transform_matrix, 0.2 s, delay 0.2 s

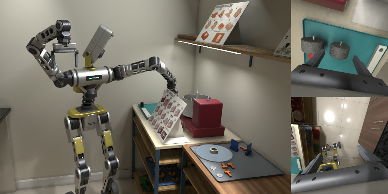R 402 -279 517, 0 0 -100, 0 -100 0, 110. L 186 637 98, 1 0 -100, -36 -93 0, 88. Base. Camera 1807 -692 749, -80 53 -27, 55 84 2
right matrix: 1.000 0.000 0.000 0.402 0.000 -1.000 0.000 -0.279 0.000 0.000 -1.000 0.517; gripper: 0.110
left matrix: 0.931 -0.364 0.006 0.186 -0.364 -0.931 -0.004 0.637 0.007 0.002 -1.000 0.098; gripper: 0.088
base: 0.000 0.000 0.000

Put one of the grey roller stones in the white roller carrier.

right matrix: 1.000 0.000 0.000 0.402 0.000 -1.000 0.000 -0.280 0.000 0.000 -1.000 0.517
left matrix: 0.932 -0.361 0.004 0.186 -0.361 -0.932 -0.002 0.636 0.004 0.000 -1.000 0.056
